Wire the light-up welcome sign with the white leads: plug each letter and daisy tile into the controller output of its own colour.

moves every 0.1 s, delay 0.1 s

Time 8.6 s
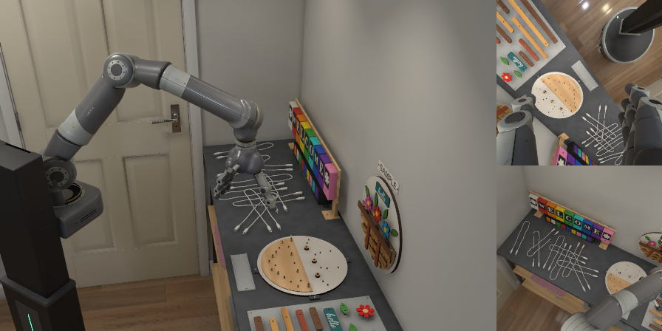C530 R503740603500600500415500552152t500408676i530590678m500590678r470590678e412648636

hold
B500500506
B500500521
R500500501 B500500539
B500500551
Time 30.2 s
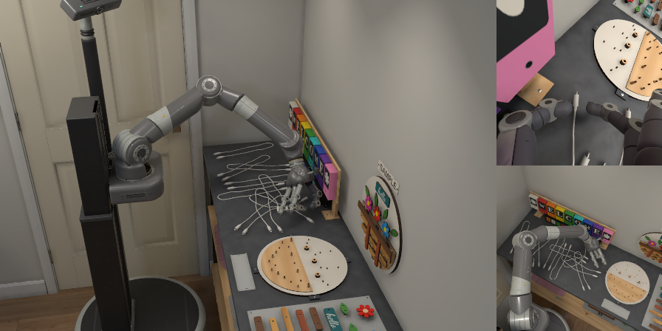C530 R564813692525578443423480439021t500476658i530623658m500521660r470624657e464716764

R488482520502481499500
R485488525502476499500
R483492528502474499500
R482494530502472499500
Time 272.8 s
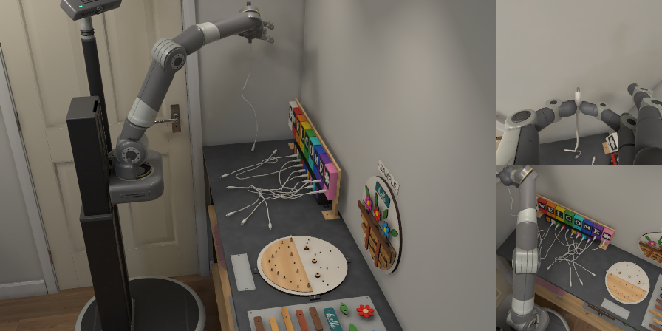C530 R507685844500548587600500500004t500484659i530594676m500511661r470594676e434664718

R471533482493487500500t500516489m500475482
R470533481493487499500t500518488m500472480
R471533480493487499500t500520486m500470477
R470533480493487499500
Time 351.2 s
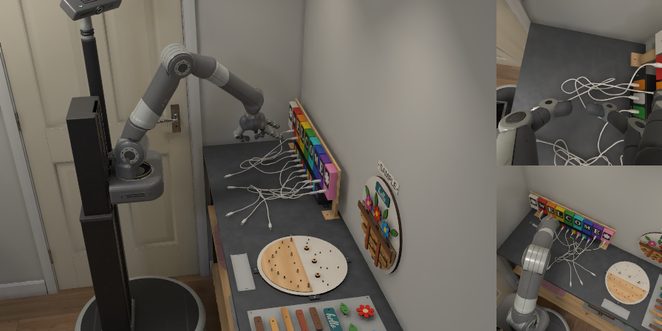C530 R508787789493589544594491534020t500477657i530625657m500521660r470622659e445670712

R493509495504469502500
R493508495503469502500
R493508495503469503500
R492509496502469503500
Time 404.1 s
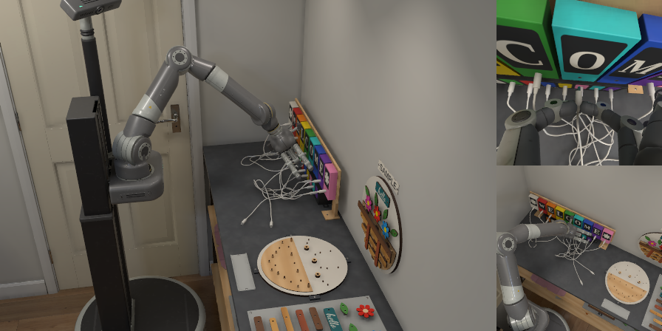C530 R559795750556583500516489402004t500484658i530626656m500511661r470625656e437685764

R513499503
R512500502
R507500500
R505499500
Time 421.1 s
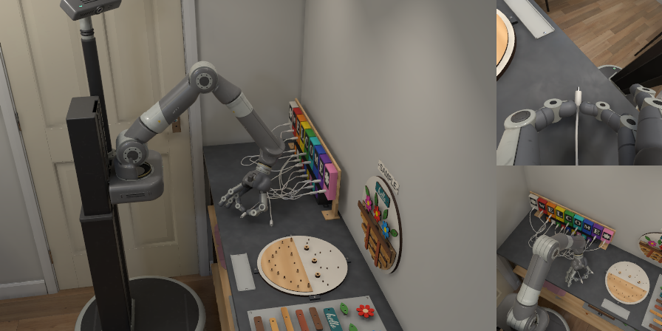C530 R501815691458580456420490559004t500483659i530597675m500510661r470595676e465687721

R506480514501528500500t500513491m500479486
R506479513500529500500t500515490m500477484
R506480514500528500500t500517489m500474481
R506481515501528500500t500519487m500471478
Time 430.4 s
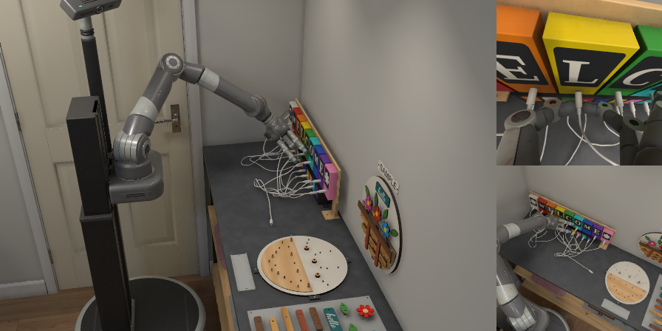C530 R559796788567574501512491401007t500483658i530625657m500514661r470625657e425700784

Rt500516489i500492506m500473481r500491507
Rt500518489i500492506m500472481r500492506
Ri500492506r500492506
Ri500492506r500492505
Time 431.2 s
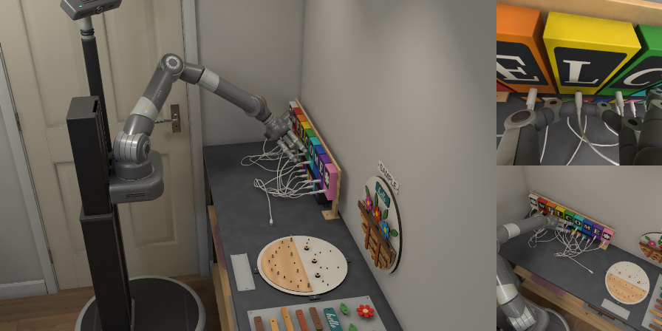C530 R559796789567574501512491401005t500484657i530625657m500512659r470620661e425700784

Ri500501499
Ri500497503r500503497
Ri500497503r500506494
hold
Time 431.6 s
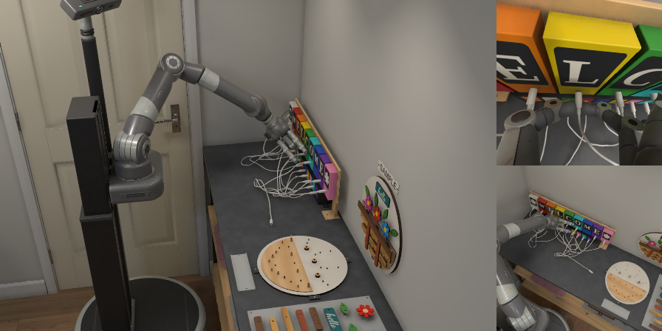C530 R559796789567574501512491401005t500484657i530628654m500512659r470622660e425700784

hold
hold
R501501499
R502502499
R504501500
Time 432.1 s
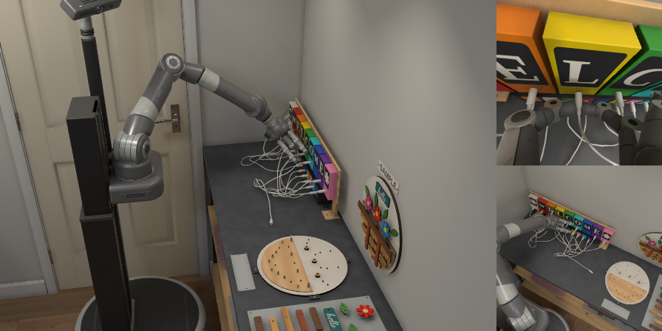C530 R559796789567574502512491401005t500484657i530625657m500512659r470624658e425700784

R507500500
R510499500
R512498500
R510498499i500501499r500504496
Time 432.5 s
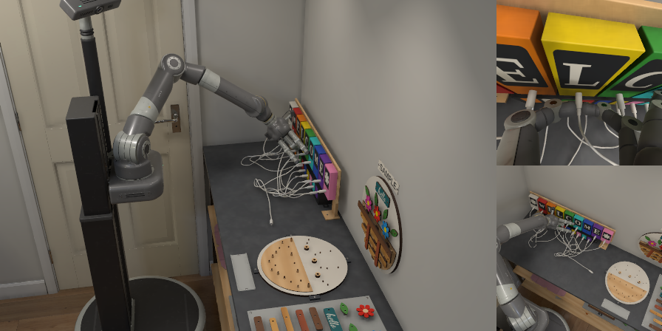C530 R561797789567574502512491401005t500484657i530625656m500512659r470624658e426701784

R509499499i500504496
R508499499i500506494
R507498499
hold
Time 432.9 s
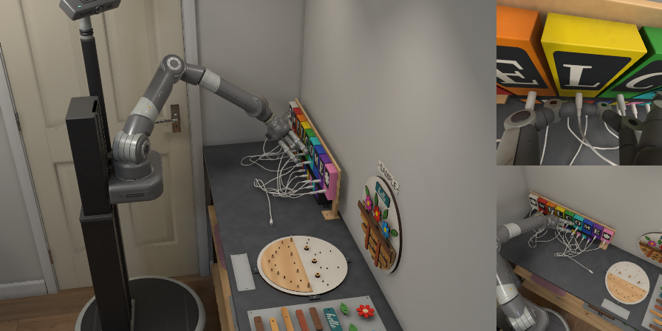C530 R561797789567574501512491401005t500484657i530628654m500512659r470624657e426702784

Ri500497503
R507498499
hold
Rt500514492m500478487r500502498
R505499499t500505497i500501500m500491496r500501499
R503499499t500499500i500501499m500500501r500501500
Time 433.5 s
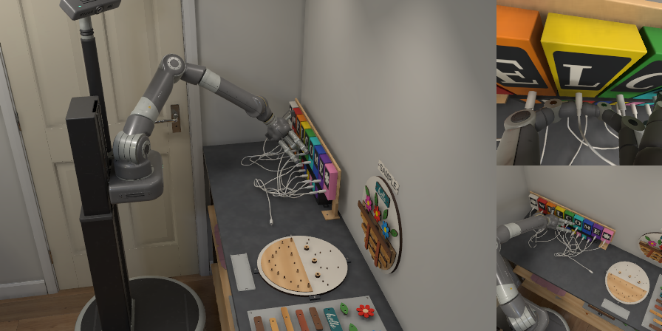C530 R561797789567574502512491401005t500484657i530628654m500512659r470624657e426701784

R502499501t500498500m500501500
R501499501t500497500m500503500r500501499
R494494499500500501500t500496500m500503500r500499501
R485487498500500503500t500494501m500507500r500501500
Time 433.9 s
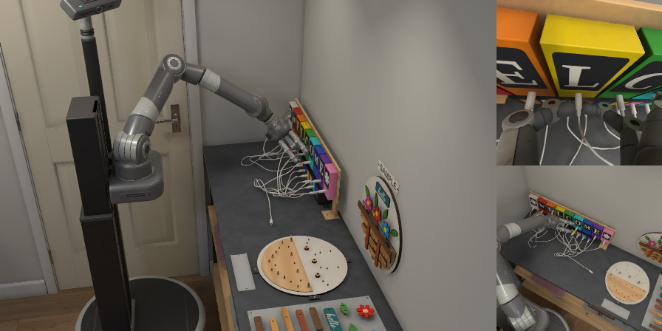C530 R561797789567574501512491401010t500481657i530627654m500514659r470624657e426701784

R477482496500500506500i500499501
R472481494499501508500t500498500i500498502
R468481488498504510500i500498502
R465481481498507512500
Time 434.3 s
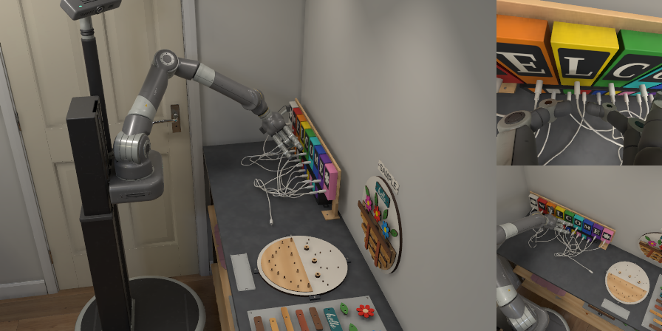C530 R552790787562579501512492401021t500476658i530627655m500521660r470624657e418695783

R465483471499511511500t500500501i500499501
R467487461500515509500
R469490452500518507500
R471492447500520505500e484502504
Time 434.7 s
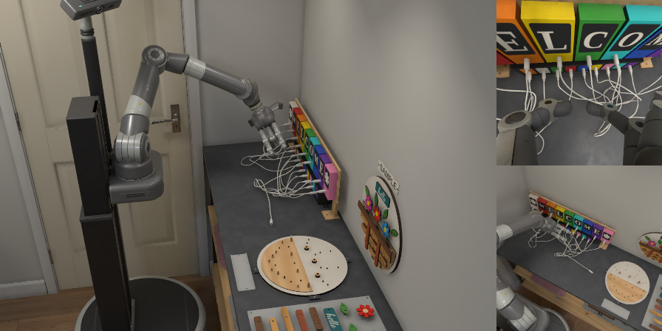C530 R536783775549587492498492400021t500476658i530625656m500521660r470624658e408691782

R475495447500522504500e489508508
R480498449499524503500e496513510
R487504452498526501500
R494509454498528499500
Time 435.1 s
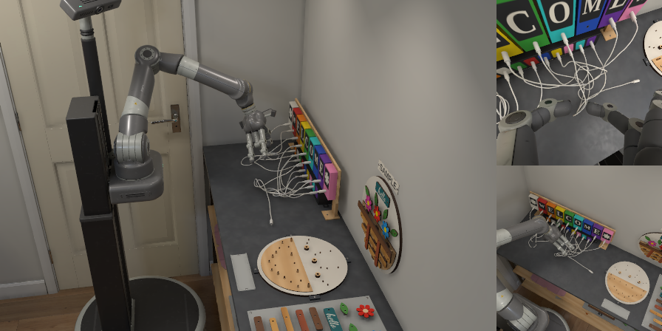C530 R523780749538589476462492408022t500476658i530625657m500521660r470624658e404695786

R501514457497529498500
R505517458496530497500
R507518459495530497500
R507518461495530497500
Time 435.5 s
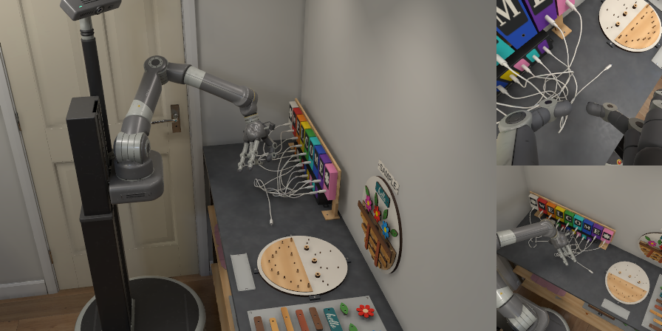C530 R523786732528587460429491430022t500476658i530625657m500521660r470624658e412708792

R507518461495530498500
R508518460495529499500
R508520461495527499500
R506521464496525499500
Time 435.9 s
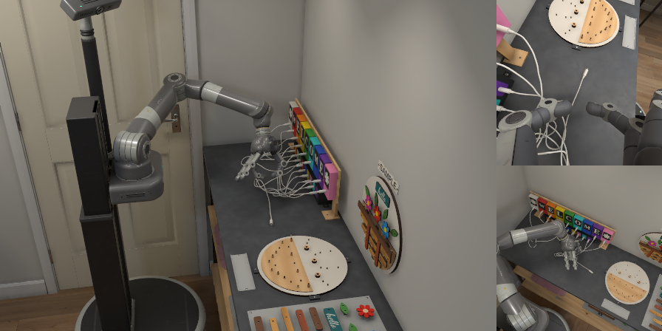C530 R526794714508583445405490471022t500476658i530625657m500521660r470624658e431728794

R504524470497519500500
R503527476498513500500
R502531483499507500500
R501532488499503500500
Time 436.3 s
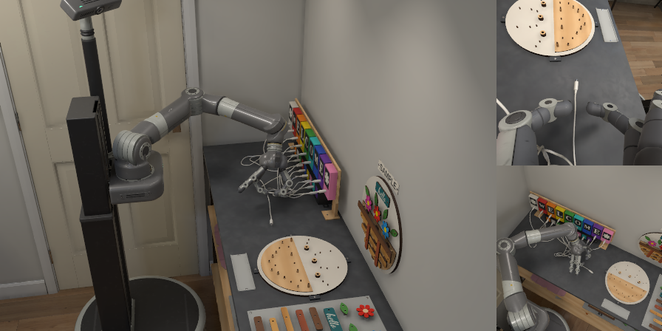C530 R527804700490580441401490502021t500476658i530625657m500521660r470624658e447741788

R500520493
hold
hold
hold
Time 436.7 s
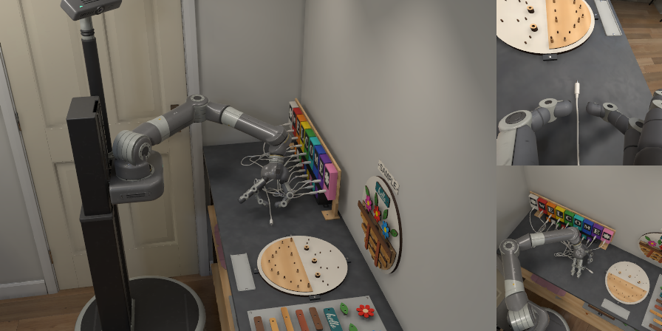C530 R528813696488579440401489505022t500476658i530625657m500521660r470624658e450747786

hold
R500500500
R500500501
hold
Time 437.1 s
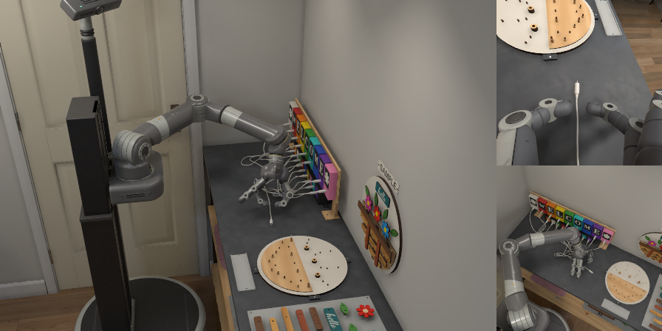C530 R528813697489579440401490505022t500476658i530625657m500521660r470624658e450747786

hold
hold
R499509491
R498517483
R499519482
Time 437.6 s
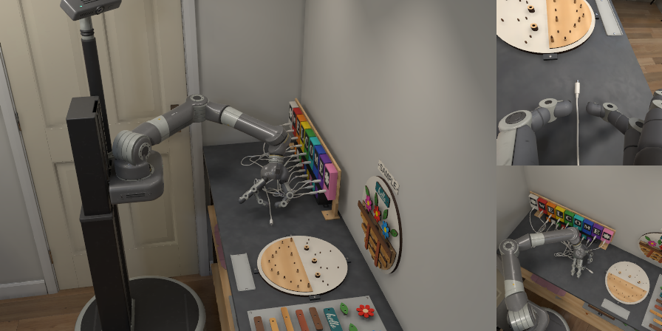C530 R527815696489579440401490505021t500476658i530625657m500521660r470624658e451747786

R499518487
R499516492
R500513495
R500508498
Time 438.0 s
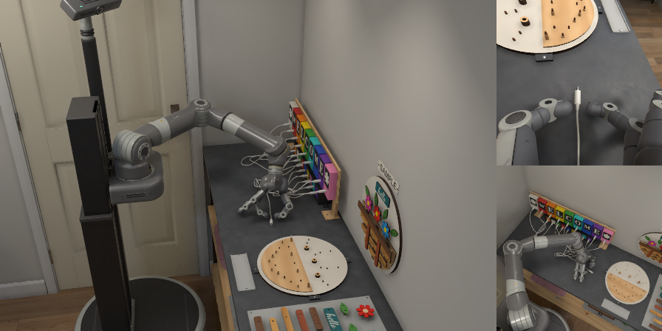C530 R527823689489579440401489505021t500476658i530625657m500521660r470624658e453752784

hold
R499502499
hold
Rt500504501m500496501r500501499
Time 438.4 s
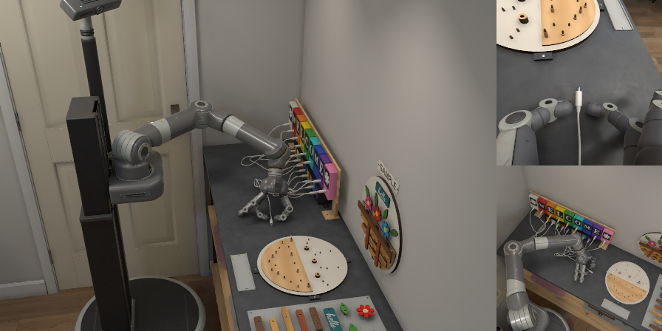C530 R527825689489579440401490505021t500477657i530625657m500521660r470624658e454753784

hold
Rt500504500m500495500
Rt500504500m500495500
Rm500495500
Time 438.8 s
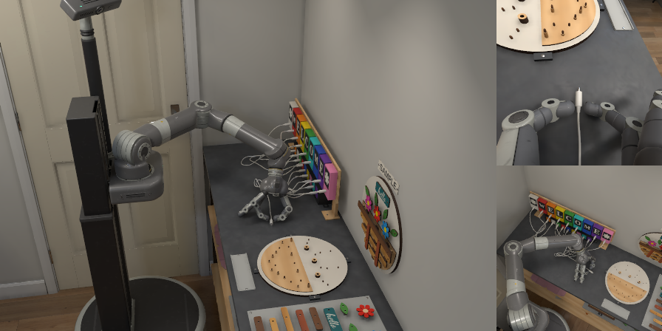C530 R527825689489579440401490505012t500481657i530625657m500516660r470624658e454753784

Rt500503500m500495500
Rt500503501m500495500
Rt500503501m500495500
Rt500499500m500499499
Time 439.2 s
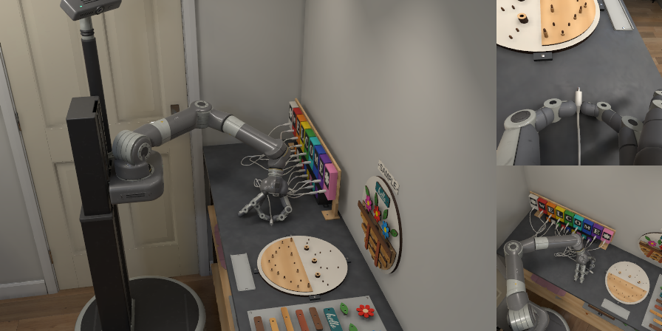C530 R527825689489579440401490505005t500484658i530625657m500512661r470624658e454753784

R499501500t500506496i500497502m500489493r500499501
Rt500513491i500494505m500478484r500496504
Rt500518488i500493506m500471479r500492507
R500500500i500492506r500491508
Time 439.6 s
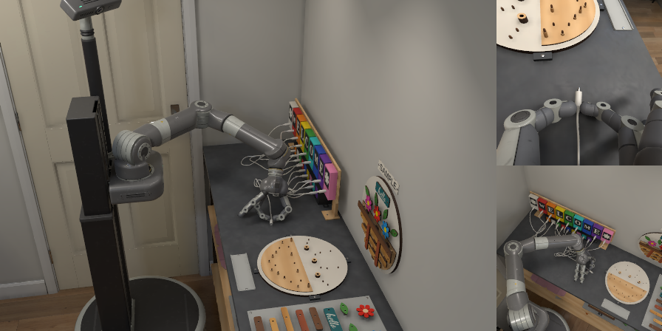C530 R527825689489579440401490505004t500484658i530621660m500511660r470622659e454753784

R500496500t500520487i500492506m500470478
R500492500i500492506r500490508
R500490500i500492505r500491506
R500489500t500518488i500492505m500472479r500494504
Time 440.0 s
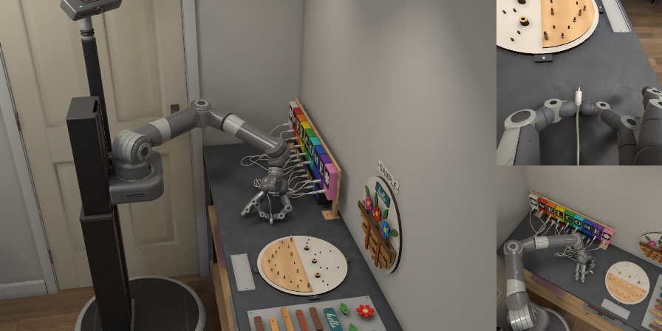C530 R527822689489579440401489505004t500484658i530612667m500511661r470613667e454752784

R500488500t500515490i500492505m500476483r500495503
R500488500t500512493i500492505m500481488r500492505
R500493500t500509494i500492505m500485491
Ri500494503r500495503
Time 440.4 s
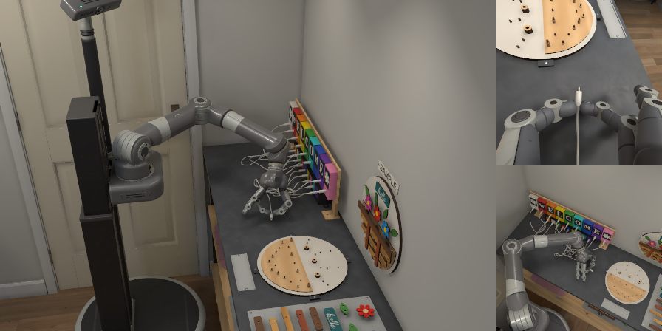C530 R527817689489579440401490505004t500484658i530602673m500511661r470604672e453749784

Ri500498501r500499500
hold
Ri500499500
Ri500499500r500497501
hold
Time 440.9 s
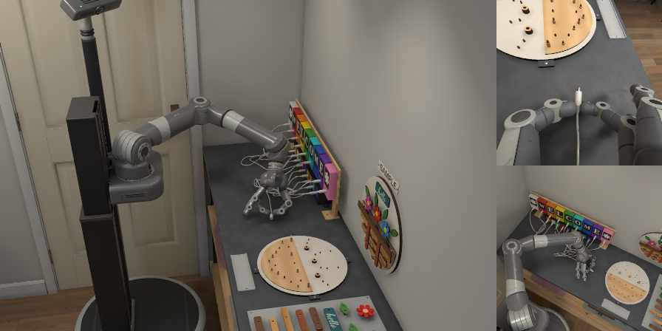C530 R527818689489579440401490505004t500484658i530597676m500511661r470600674e453748784

R500500499i500498500r500496502
Rt500510494i500498501r500496502
R500500499
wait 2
R499485508501488500500
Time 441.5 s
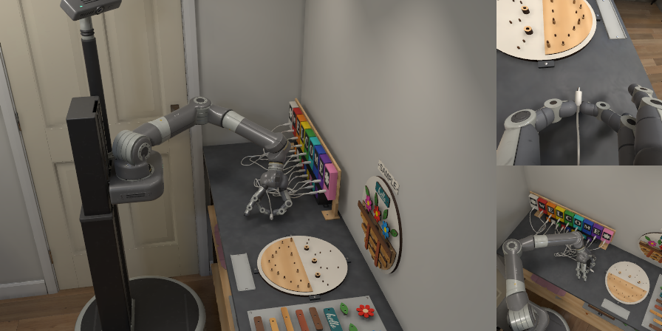C530 R527818689489579440401490505004t500484658i530595677m500511661r470595676e453748784

R498471516501477500500
R496465521501473500500t500512493m500482489
R498469520500473500500t500514491m500479486
R502474518500473500500t500515490m500476484
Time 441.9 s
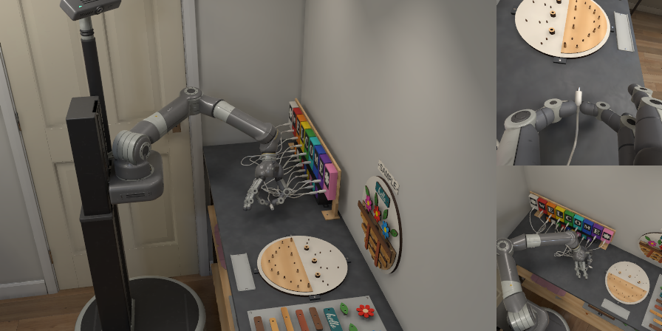C530 R527806695509580441405490471004t500484658i530595677m500511661r470595676e438733792

R503478518501473501500t500517488m500474481
R505483519501473501500t500519487m500471479
R508488519501474500500t500520486m500470477
R510491521501474500500
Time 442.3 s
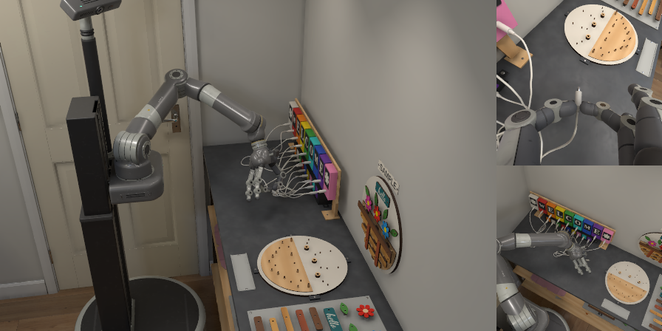C530 R529798703529581449422489439004t500484658i530595677m500511661r470595676e429718791

R510493520500473501500
R510493519500474501500
R510493518501475500500e498452464
R510493517501476501500e502452456
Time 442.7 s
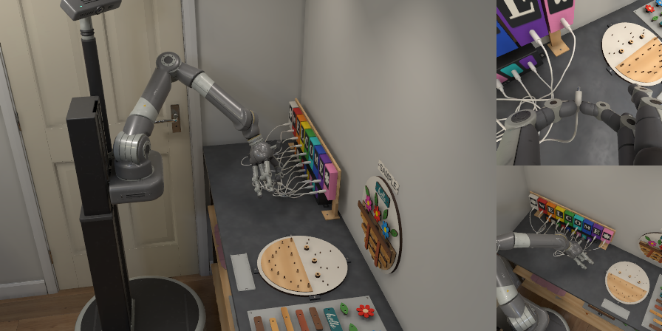C530 R534794712546582465453489413004t500484658i530595677m500511661r470595676e424696781

R511493518501475501500e506452446
R514495518501476501500e511460446
R518497518501479501500e515472452
R524499519501482500500e519486465
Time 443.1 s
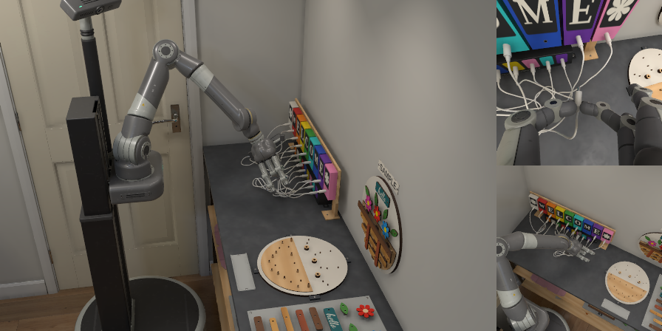C530 R539792720554583484488489401004t500484658i530595677m500511661r470595676e427677760

R528501517501486500500e522498479
R530504515501490500500e524507490
R530506512501493500500e524512498
R528506509500496500500e522515503
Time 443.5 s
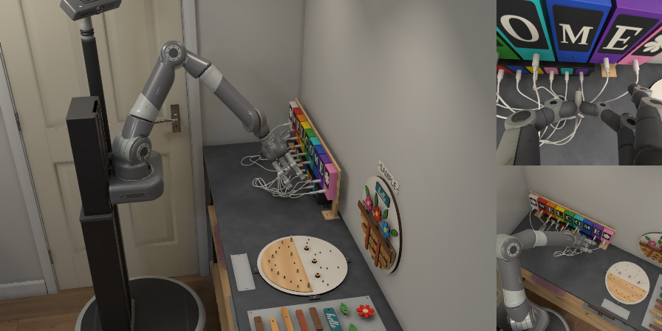C530 R551792728556583497511489401004t500484658i530595677m500511661r470595676e436676751

R525506506
R516504504501499500500
R506502501t500518487i500499500m500473480r500499500
Rt500515490i500497501m500477485r500497501
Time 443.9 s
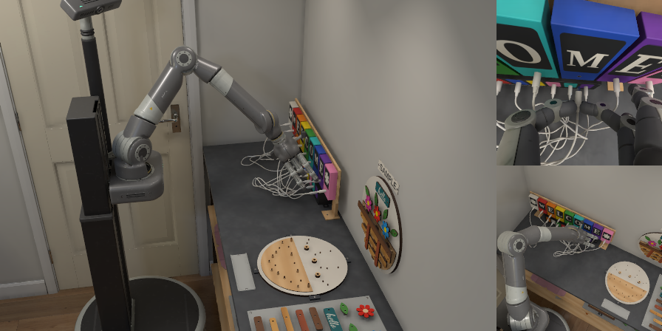C530 R562795732556583499515489402004t500484658i530595677m500511661r470595676e444682752

Rt500511492i500495502m500482489r500495502
Rt500510493i500497501m500485491
R500500500i500499500r500499500
Ri500513494r500512494
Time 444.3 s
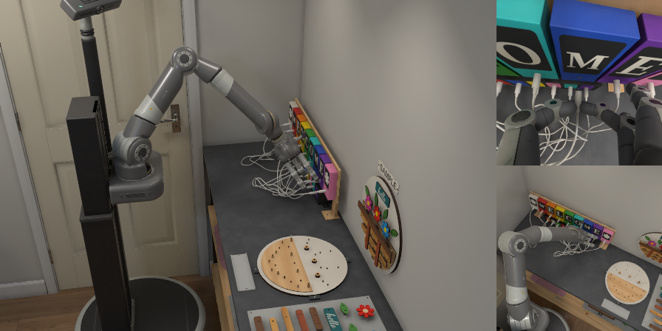C530 R562795731556583500515490402004t500484658i530591678m500511661r470591678e444681752

Ri500518491r500518490
Ri500518490r500518490
Ri500517489r500518489
Ri500517488r500515489
